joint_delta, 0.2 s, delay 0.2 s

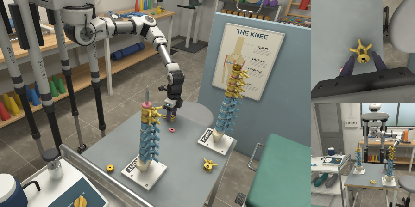R joints -78 89 116 111 101 66 142, 633 189 740, 1 1 -100, -5 100 1, 52. Torso joints 655. Base. Camera 1026 -607 1407, -44 71 -56, 83 56 5

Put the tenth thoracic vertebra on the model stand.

R500500500500500500500479
